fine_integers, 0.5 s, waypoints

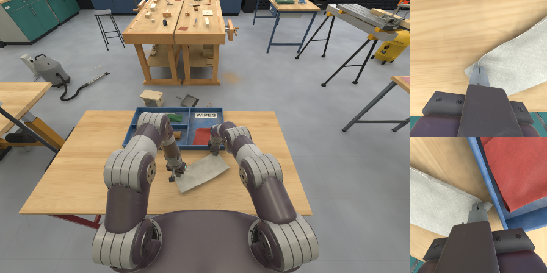R 560 -63 818, 1 0 -100, 97 -25 1, 3. L 417 152 819, 0 0 -100, -27 -96 0, 2. Base. Head 0 52. Camera 19 0 1689, 61 0 -79, 0 -100 0
56000,-6335,81829,24857,19172,91,260,41694,15206,81944,31115,-4216,0,237,0,0,0,-4,9086

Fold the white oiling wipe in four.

56010,-6406,81821,24857,19170,89,1960,41747,15236,81895,31119,-4131,-24,2036,5,-9,0,1,9085
